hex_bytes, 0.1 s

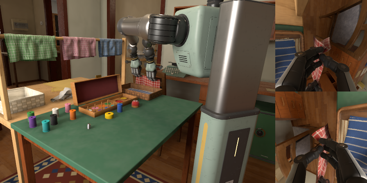R 137 282 1398, 24 91 34, -51 42 -75, 0, tips 0 -4 143, 23 3 145, 0 12 147, -23 3 144. L 21 272 1485, 25 90 36, 51 -44 74, 0, tips 0 5 143, 23 -3 144, 0 -11 147, -23 -3 144. Base. Camera 389, 1 27 96, 100 -4 0

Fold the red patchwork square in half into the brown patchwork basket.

80583B81B800800800FF08008008008008008008008008008008008007F97C0814800800800FFF800800800800800800800800800800800800800800800
